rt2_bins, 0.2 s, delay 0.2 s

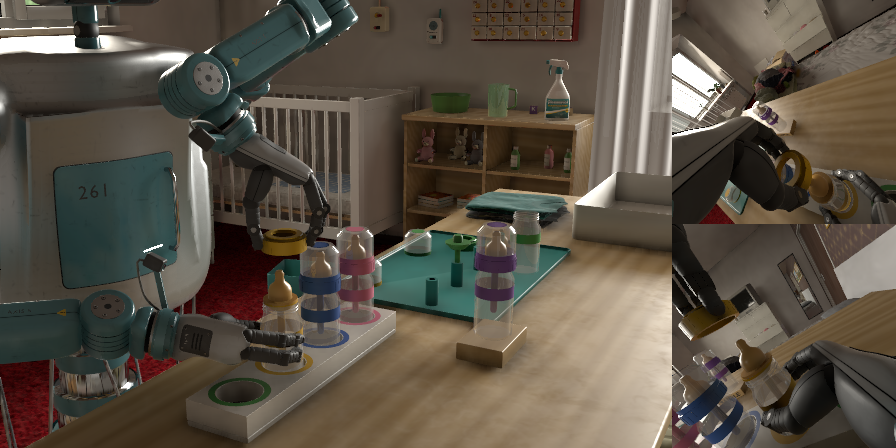R 478 43 875, 6 96 -26, 100 -6 0, 48, tips 15 14 124, 21 77 125, 4 77 125. L 479 55 1010, 0 1 -100, -48 -88 -1, 50, tips 15 -12 125, 21 -77 125, 4 -77 125. Base. Camera 1260 -578 1291, -71 66 -25, 68 73 -1

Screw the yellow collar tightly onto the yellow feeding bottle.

0 128 128 128 128 128 128 167 128 128 128 128 128 128 128 128 128 127 128 116 128 128 128 161 128 128 128 128 128 128 128 128 128 128 128 128
